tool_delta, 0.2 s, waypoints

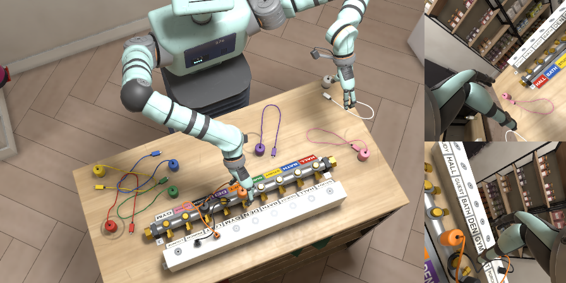R 26 1383 417, -24 94 -23, 63 -4 -78, 69, tips 13 0 106, 20 80 106, 5 82 106. L 348 1293 707, 0 100 0, -37 0 93, 81, tips 13 10 103, 18 -89 104, 3 -90 105. Base. Camera 1572, -4 92 39, 100 4 0

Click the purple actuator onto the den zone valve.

R543475493501511496499t500498498i500498500m500496499 L501500500 B500500500
